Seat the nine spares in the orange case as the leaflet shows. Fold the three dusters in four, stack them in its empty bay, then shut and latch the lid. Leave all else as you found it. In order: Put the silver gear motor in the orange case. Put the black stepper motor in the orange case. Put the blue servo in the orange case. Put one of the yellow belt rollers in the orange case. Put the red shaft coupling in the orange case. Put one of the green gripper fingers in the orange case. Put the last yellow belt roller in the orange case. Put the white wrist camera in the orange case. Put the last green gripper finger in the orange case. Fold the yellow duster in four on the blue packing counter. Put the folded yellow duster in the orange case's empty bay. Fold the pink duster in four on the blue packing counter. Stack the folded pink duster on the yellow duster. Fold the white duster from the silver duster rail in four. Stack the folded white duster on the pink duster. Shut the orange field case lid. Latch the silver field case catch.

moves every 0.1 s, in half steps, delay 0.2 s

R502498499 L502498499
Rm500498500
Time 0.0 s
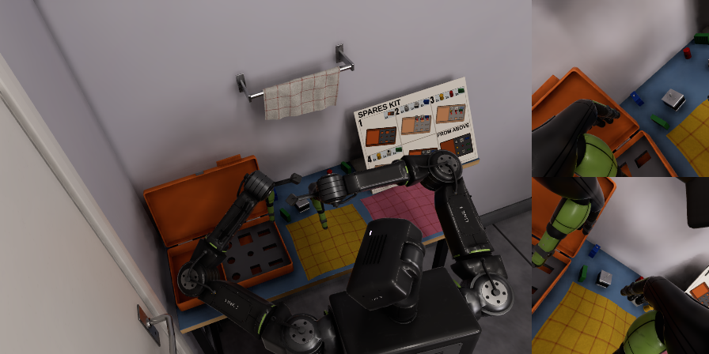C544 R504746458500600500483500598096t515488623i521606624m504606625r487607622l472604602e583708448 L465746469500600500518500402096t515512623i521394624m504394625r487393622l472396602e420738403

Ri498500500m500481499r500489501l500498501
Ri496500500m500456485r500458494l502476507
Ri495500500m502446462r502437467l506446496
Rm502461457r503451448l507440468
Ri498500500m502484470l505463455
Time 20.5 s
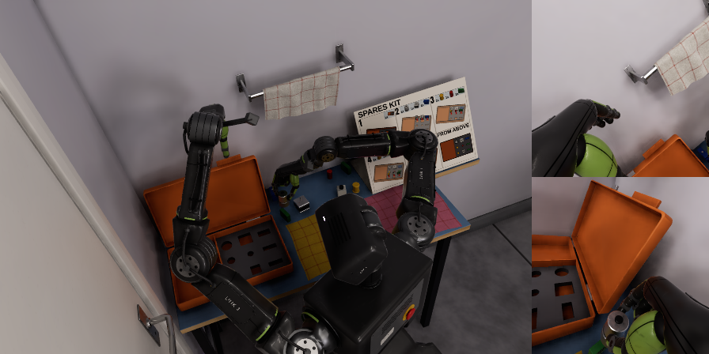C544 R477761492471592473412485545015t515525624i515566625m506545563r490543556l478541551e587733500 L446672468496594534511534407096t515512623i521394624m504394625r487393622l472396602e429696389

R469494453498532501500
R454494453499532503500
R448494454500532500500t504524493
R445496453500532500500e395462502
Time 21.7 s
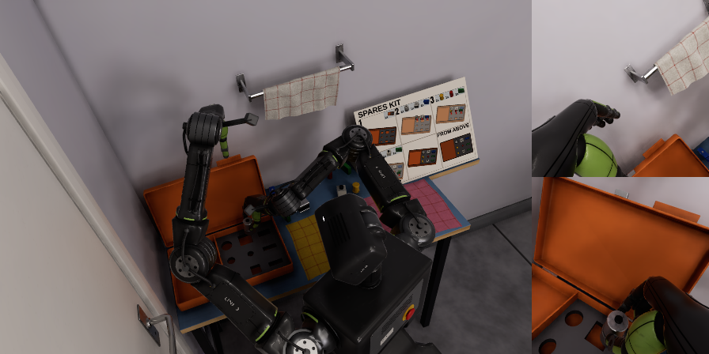C544 R446761466461592495458487590015t516526624i515566625m506545563r490543556l478541551e536718496 L446672468496594534511534407096t515512623i521394624m504394625r487393622l472396602e429696389

R426510484501512502500
R449516491
R474524497500502500500
R489528501
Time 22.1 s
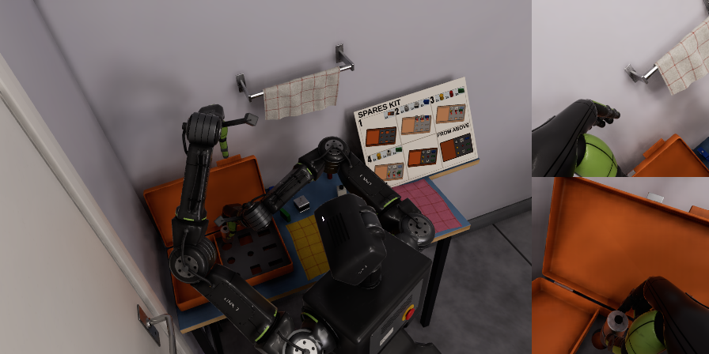C544 R428764463460592499467486593015t516526624i515566625m506545563r490543556l478541551e518718486 L445672467496594534511534407096t515512623i521394624m504394625r487393622l472396602e429696389

R495526503
R498522501
R499516498
R500506500501500502500
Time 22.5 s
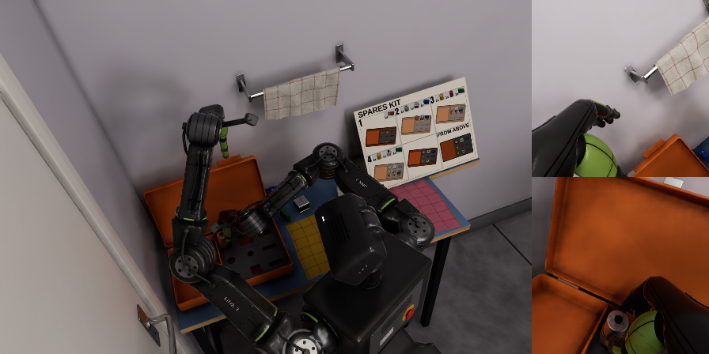C544 R425770463460592499467487593015t516526624i515566625m506545563r490543556l478541551e514722484 L446672468496594534511534407096t515512623i521394624m504394625r487393622l472396602e429696389

hold
hold
hold
hold
hold
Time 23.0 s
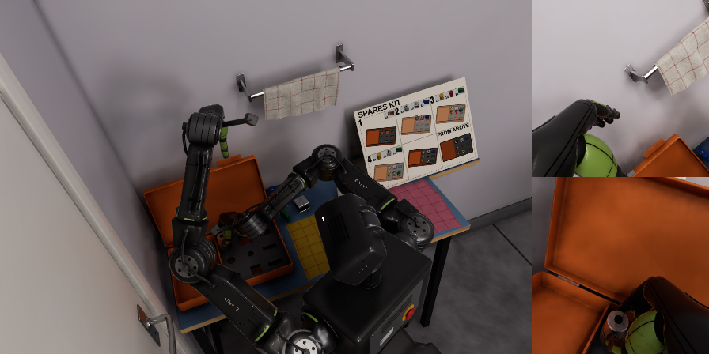C544 R425772463460592500467486593015t516526624i515566625m506545563r490543556l478541551e514724484 L446672467496594534511534407096t515512623i521394624m504394625r487393622l472396602e429696389

R504496500
Rt501523493
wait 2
R503498501
R505500502502500499500
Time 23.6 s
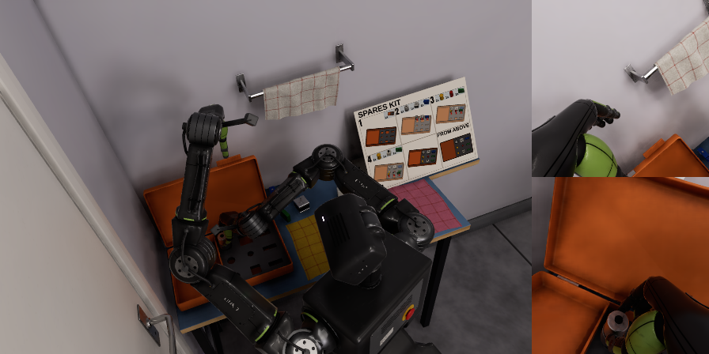C544 R425772463460592500467486593015t515526624i515566625m506545563r490543556l478541551e514724485 L446672467496594534511534407096t515512623i521394624m504394625r487393622l472396602e429696389

R508502503
R506500504
hold
hold
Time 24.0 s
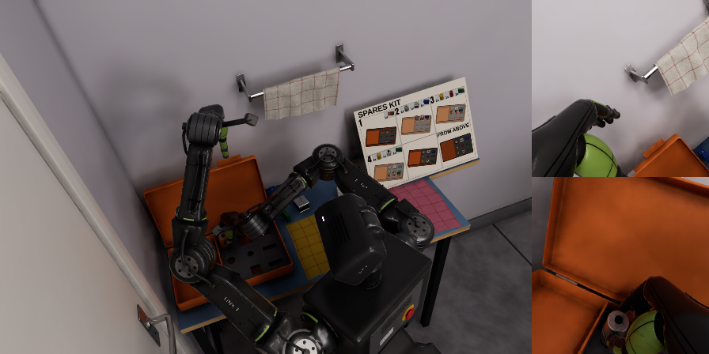C544 R425772464460592500467485593015t514526624i515566625m506545563r490543556l478541551e514724485 L445672467496594534511534407096t515512623i521394624m504394625r487393622l472396602e429696389

hold
R504498498
R504500498
R502502499t503523493
R502504499
R502506499
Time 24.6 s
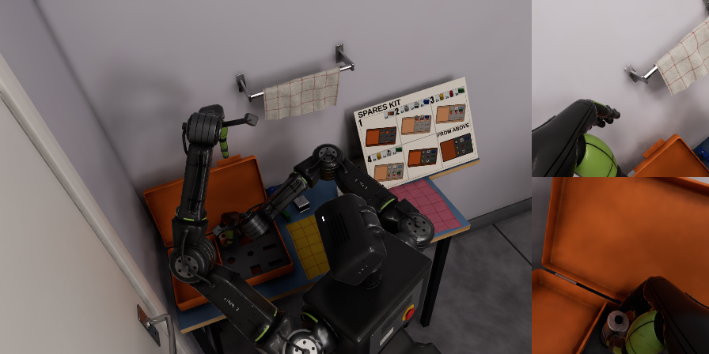C544 R426773464460592500467485593015t514526624i515566625m506545563r490543556l478541551e514724485 L446672467496594534511534407096t515512623i521394624m504394625r487393622l472396602e429696389

R502508499
R502510499e496500497
R502510499
R504506498
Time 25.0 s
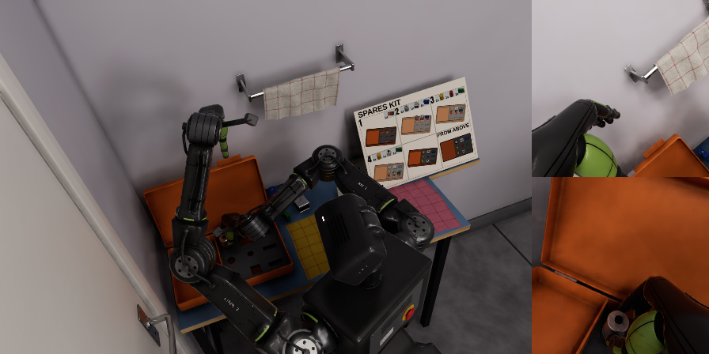C544 R426775464460592500467485593015t515526624i515566625m506545563r490543556l478541551e514725485 L445672467496594534511534407096t515512623i521394624m504394625r487393622l472396602e429696389

R504504498
hold
R502502499
R502502499502500499500
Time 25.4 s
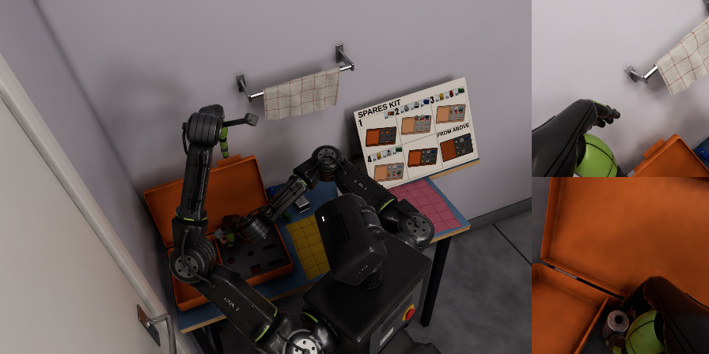C544 R426777464460592500467485593015t515526624i515567625m506545563r490543556l478541551e514725485 L446672467496594534511534407096t515512623i521394624m504394625r487393622l472396602e429696389

hold
Rt502518495i502484495
Rt501506499i501495499
R502500499t500499500i500501500
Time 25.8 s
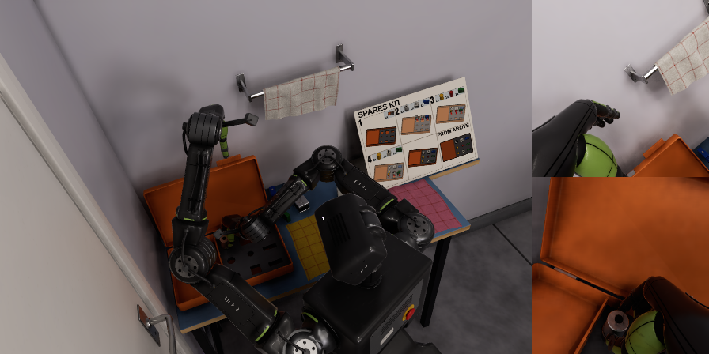C544 R426777464460592501467485593015t515526624i515567625m506545563r490543556l478541551e514725485 L446672467496594534511534407096t515512623i521394624m504394625r487393622l472396602e429696389

R502498499t499497500i500503500
Rt499495500i500504500
Rt499492500i500507500m500499505r500498504l500499502
Rt500495500i500505500m500498507l501498505
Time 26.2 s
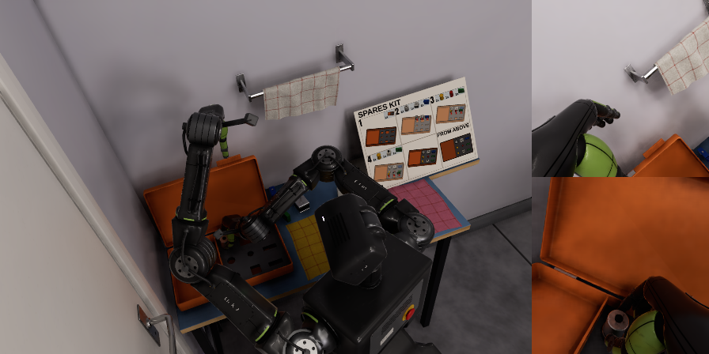C544 R426777464460592501467485593018t516524624i515569625m506545563r490543556l478541551e514725485 L446672467496594534511534407096t515512623i521394624m504394625r487393622l472396602e429696389

Rm500499509r500498507l500499504
R502494499t500493500i500507500m500500506r500500504
R501488497t500494500m500501504r500500504l500500502
R503478496t500495500r500500502
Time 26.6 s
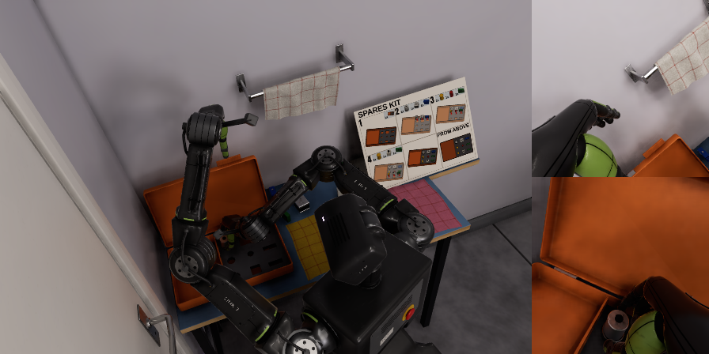C544 R426777464460592501467485593026t515518624i515575625m506543570r490541561l478540555e514725485 L446672467496594534511534407096t515512623i521394624m504394625r487393622l472396602e429696389

R503466496r500500502
R505462497m500500501r500500502l500500502
R512464497499496498500
R522470499501488497500r500499501
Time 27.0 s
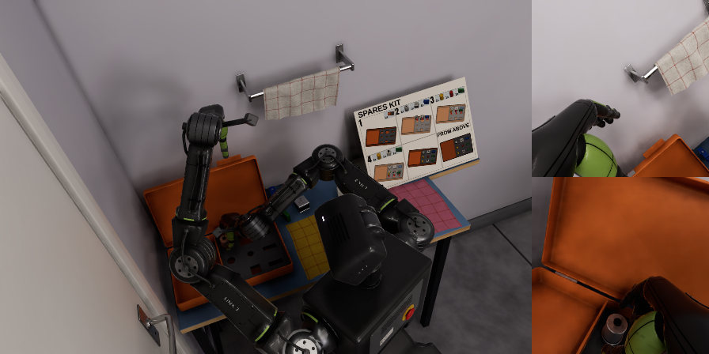C544 R426774464460592501467485593036t515512624i515582625m506544574r490541564l478540557e514724485 L446672467496594534511534407096t515512623i521394624m504394625r487393622l472396602e429696389

R534478502504480494500l501500501
R546484503505474491500e548484526
R548486504504472489500e555482527
R550488503504470489500l500499500
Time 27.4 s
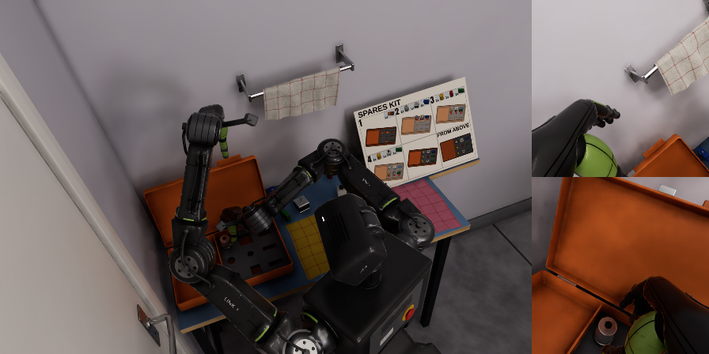C544 R430767463463593499459485590036t515512624i515582625m506544574r490540566l478540559e519720487 L445672467496594534511534407096t515512623i521394624m504394625r487393622l472396602e429696389

R550488503504470489500
R550488503506470489500
R548488504506472489500
R548490504504472489500
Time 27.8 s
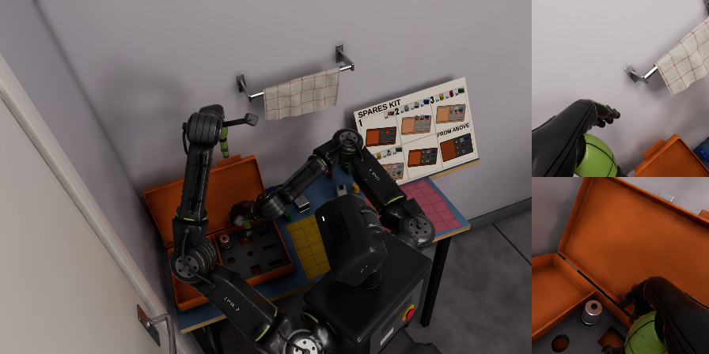C544 R441765464471595495440486578036t515512624i515582625m506544574r490540566l479539559e531718493 L446672468496594534511534407096t515512623i521394624m504394625r487393622l472396602e429696389

R548492508505470491500
R547494516507470490500
R545496521509470491500
R544498524510470493500e561504512
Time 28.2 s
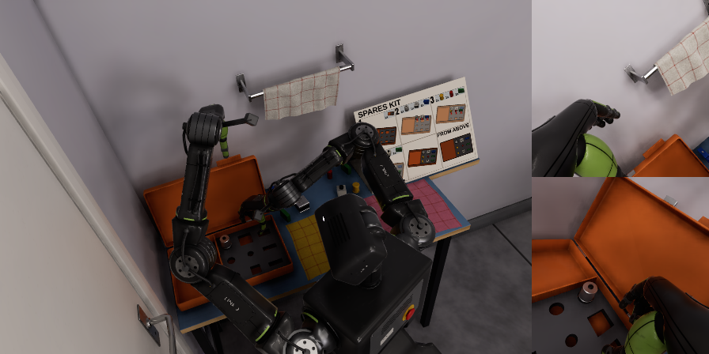C544 R451763465479598493423488563036t515512624i515582625m506544574r490540566l478539559e543718498 L446672468496594534511534407096t515512623i521394624m504394625r487393622l472396602e429696389

R545500525510470493500
R545500525508472494500
R544500524508472494500
R544500524510470493500
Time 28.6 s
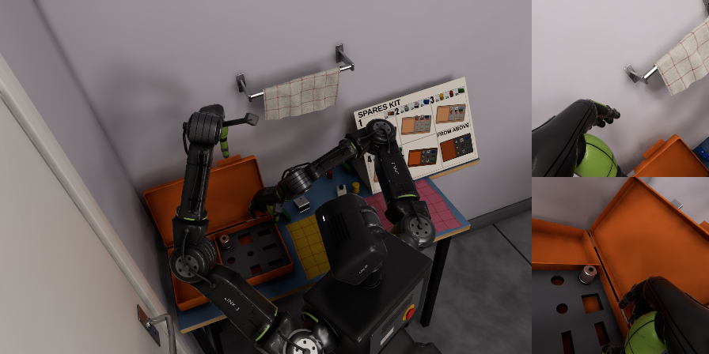C544 R460763470485599496412489546036t515512624i515582625m506544574r490540566l478539559e556719501 L446672468496594534511534407096t515512623i521394624m504394625r487393622l472396602e429696389

R545500525509470491500
R545500525509470491500
R543500526510470493500
R542500524510470493500
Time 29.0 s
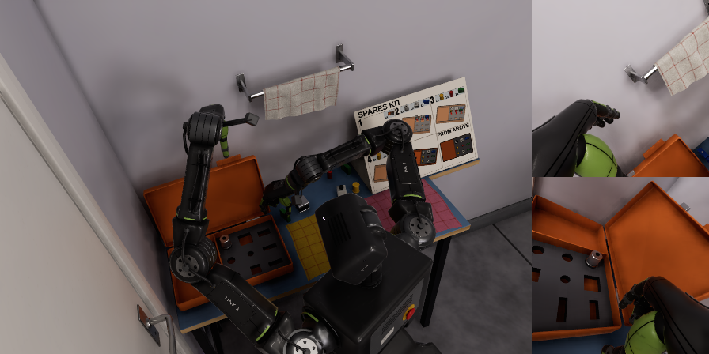C544 R471763476491600500403491522036t515512624i515582625m506544574r490540566l478539559e569722502 L446672468496594534511534407096t515512623i521394624m504394625r487393622l472396602e429696389

R544498524510470493500
R544500524510470493500
R541502527508470494500
R533506533509470496500e532512494
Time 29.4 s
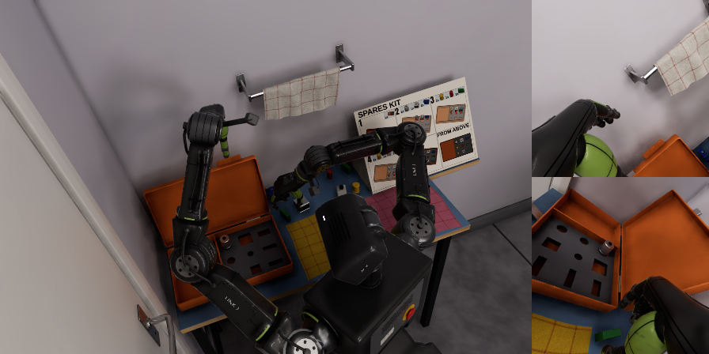C544 R479764482495600505400495502036t515512624i515582625m506544574r490540566l478539559e579726501 L446672468496594534511534407096t515512623i521394624m504394625r487393622l472396602e429696389

R523512540508472498500
R516516543509470500500
R515518546507470501500
R511516543507472501500
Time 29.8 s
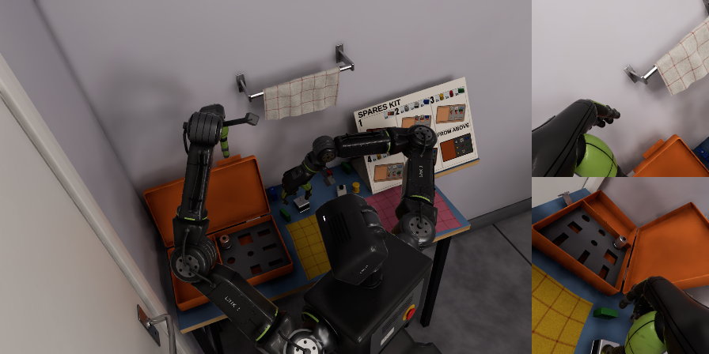C544 R487765490496599511403498478036t515512624i515582625m506544574r490540566l478539559e586729500 L446672468496594534511534407096t515512623i521394624m504394625r487393622l472396602e429696389

R509512533504478500500
R505508520504486500500
R502502508503494501500
hold
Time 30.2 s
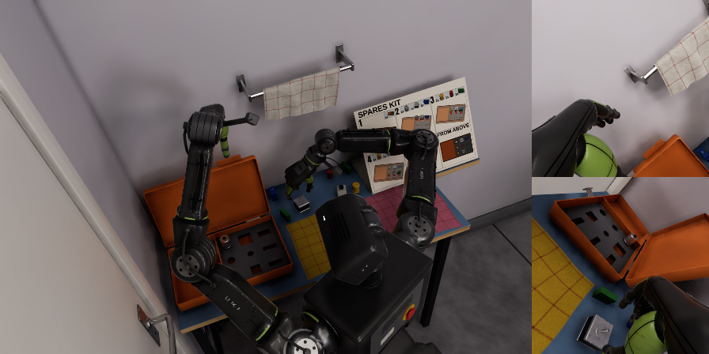C544 R490769500492599514409499459036t515512624i515582625m506544574r490540566l478539559e587733500 L446672468496594534511534407096t515512623i521394624m504394625r487393622l472396602e429696389

R501498497
hold
R501500497
R500506496
R500514496
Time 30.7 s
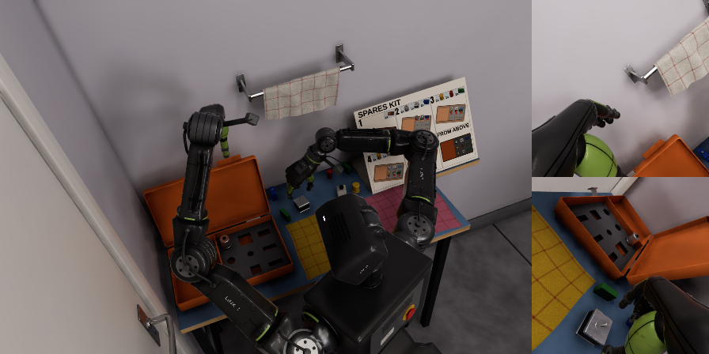C544 R490769501491598515410499456036t515512624i515582625m506544574r490540566l478539559e588734500 L446672468496594534511534407096t515512623i521394624m504394625r487393622l472396602e429696389

R500522496
R500524496
R501520497
R501516497
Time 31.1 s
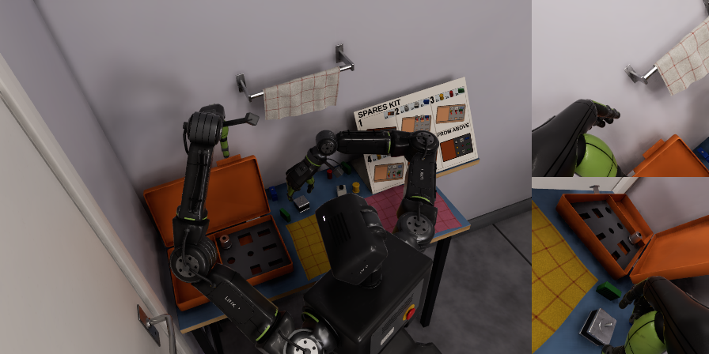C544 R490773501491598515410499456036t515512624i515582625m506544574r490540566l478539559e588735500 L446672468496594534511534407096t515512623i521394624m504394625r487393622l472396602e429696389

R501514497
R501514497
R499514498
R498514496
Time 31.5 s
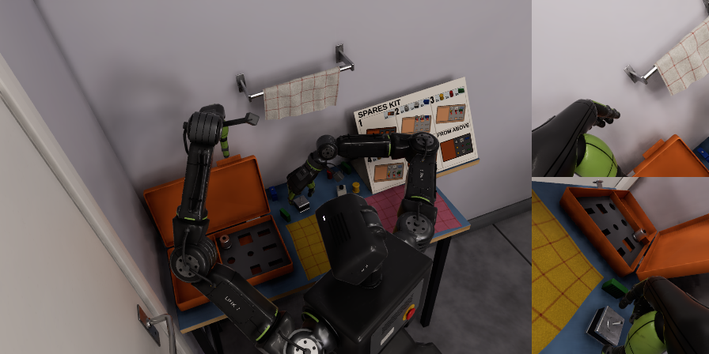C544 R490777501491598515410499456036t515512624i515582625m506544574r490540566l478539559e588737500 L446672468496594534511534407096t515512623i521394624m504394625r487393622l472396602e429696389

R500510496500498500500
R501504497
hold
R499498498
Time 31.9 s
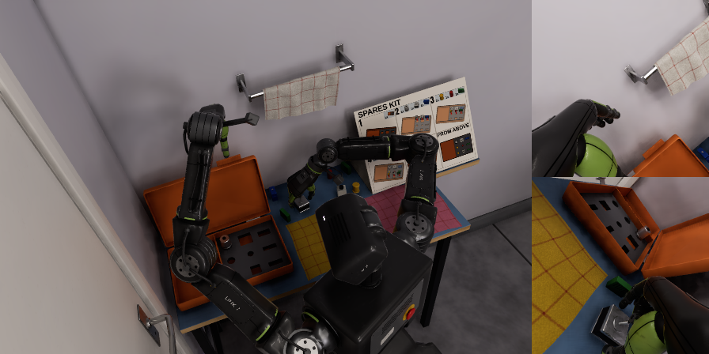C544 R490780501491598515410499456036t515512624i515582625m506544574r490540566l478539559e589738500 L446672468496594534511534407096t515512623i521394624m504394625r487393622l472396602e429696389

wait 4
R498498496
hold
R498498496
hold
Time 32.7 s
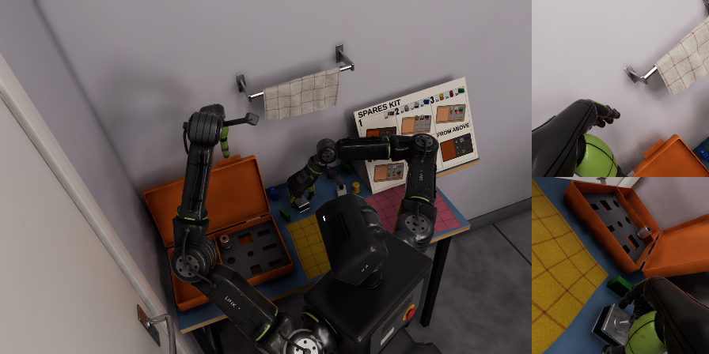C544 R490781501491598515410499456036t515512624i515582625m506544574r490540566l478539559e588738500 L446672468496594534511534407096t515512623i521394624m504394625r487393622l472396602e429696389

hold
Rt500504500i500496500
Rt500505500i500495500
Ri500495500
Rt500504500i500495500
Rt500504500i500495500
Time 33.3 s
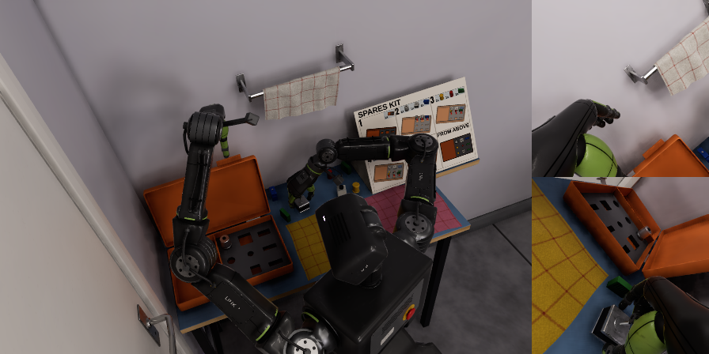C544 R490781500491598515410499455032t515514624i515579625m506544574r490540566l478539559e588738501 L446672468496594534511534407096t515512623i521394624m504394625r487393622l472396602e429696389

Rt500504500i500495500
Rt500499500i500495500
Rt500501500i500499500
Rt501511498i501491498m500500498r500501499l500501499
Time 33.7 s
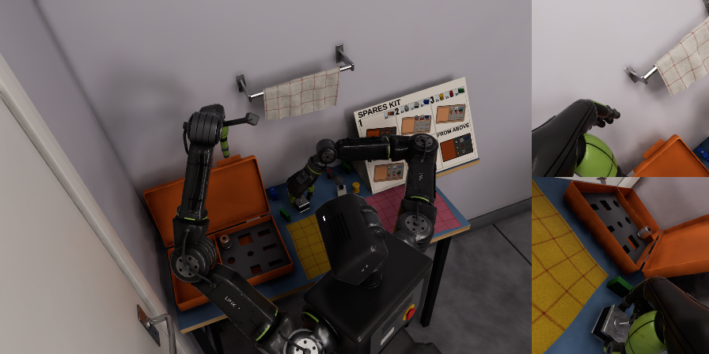C544 R490781500491598515410499455025t515518624i515573625m506544574r490540566l478539559e588738501 L446672468496594534511534407096t515512623i521394624m504394625r487393622l472396602e429696389

R501498497t501520496i502482495m500500497r500500497l501500497
Rt502523495i503478494m500500497l501501497
Rm500500497r500500497
Rt502523495i503477494m500500497r500500497l501500498
Rm500500497r500500497l500500498
Rm500500497r500500497l500500498
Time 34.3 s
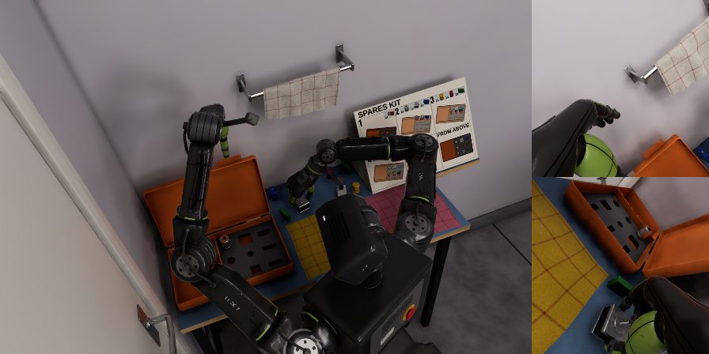C544 R490781500491598515410499455022t515520624i516571625m506544571r490540563l479540556e588738501 L446672468496594534511534407096t515512623i521394624m504394625r487393622l472396602e429696389

hold
R499492498499502498500t502523494m500500497r500501497l500501498
R498484501
R497464493497502499500m500500497l500501498e494482501
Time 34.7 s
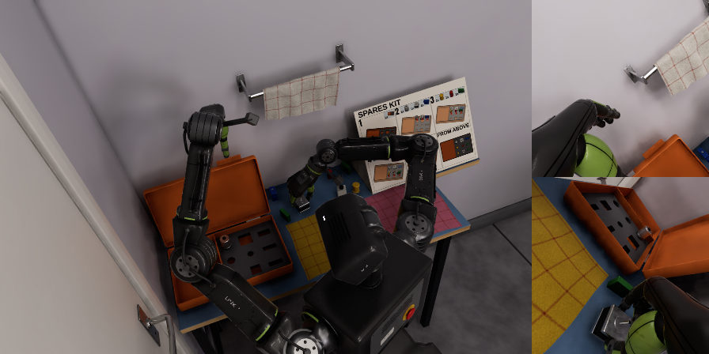C544 R490781500491598515410499455022t515520624i516571625m506544567r490540560l479540554e588738500 L446672468496594534511534407096t515512623i521394624m504394625r487393622l472396602e429696389

R495446480496502497500m500501498r499501499e489472501
R493436461
R488432446500502500500
R470444437500506500500m500501499r500501499l500501499
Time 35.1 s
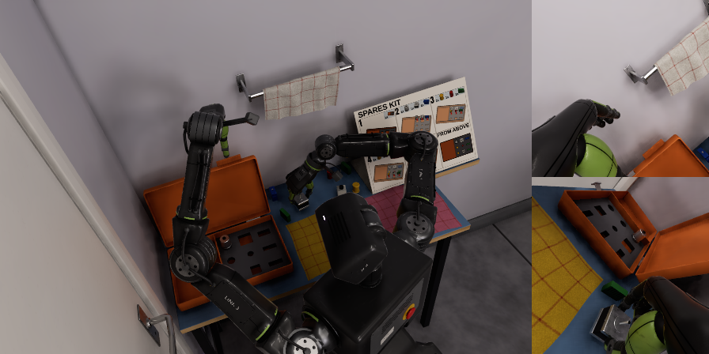C544 R489775499493599513410499457022t515520624i516571625m506544564r490541557l478541552e587735501 L446672468496594534511534407096t515512623i521394624m504394625r487393622l472396602e429696389

R453466432500510500500
R439484431500512500500e437464507
R431488433500512500500
R425492442500510500500
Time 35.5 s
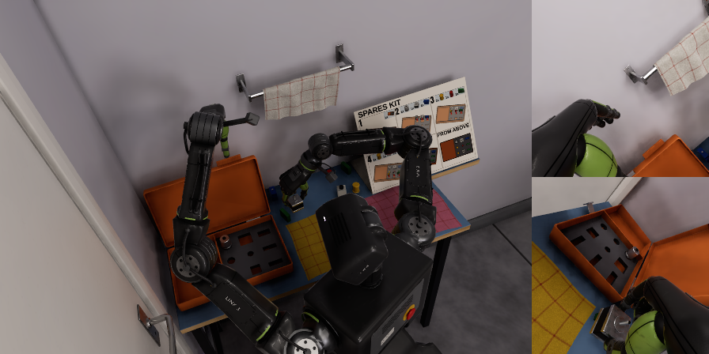C544 R485765488494599513408500460023t515520624i516571625m506545563r490542556l478542551e580729502 L446672468496594534511534407096t515512623i521394624m504394625r487393622l472396602e429696389

R418496457501508502500
R412498468499506503500
R409500470499506503500e406484488
R410502473e408486483
